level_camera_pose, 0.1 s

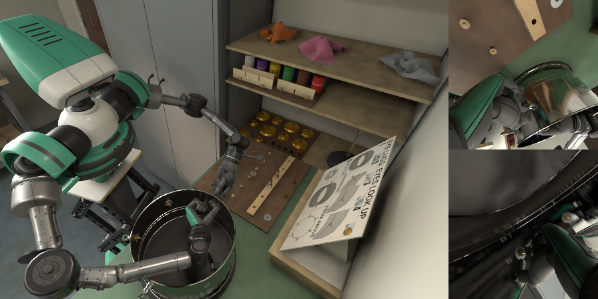R -44 713 503, 50 0 86, -77 45 45, 16, tips 17 25 107, 17 70 108, 7 43 73, -10 40 62, -21 40 57. L -23 718 536, -51 0 -86, -1 -100 1, 14, tips 15 -27 125, 16 -68 126, 6 -43 71, -10 -40 63, -21 -40 58. Base. Camera 833, 0 68 73, 100 0 0
R489678376550500586423545545016t500500500i500500500m500500500r500500500l500500500 L494679384449500414499400501014t500500500i500500500m500500500r500500500l500500500 B500500500

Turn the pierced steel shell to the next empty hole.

R489678376550500586423546545016m500500501r500499502l501500502 L494679384449500414499400501015i500501500m500500501r500500502l500500501
